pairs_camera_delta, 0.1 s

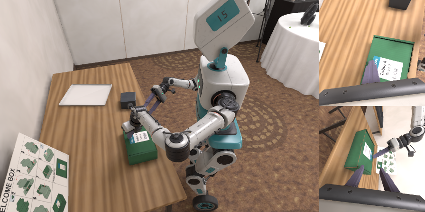R -80 28 1202, -54 76 -35, -42 -61 -67, 60. L -176 176 1104, -31 56 77, 76 -33 55, 0. Base. Camera 953, 0 -76 -65

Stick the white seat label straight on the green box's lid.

R: position x=+0 y=-1 z=+0 | L: position x=+14 y=-27 z=-26 grip=+15 | base forward=+0 left=+0 turn_left=+0.0
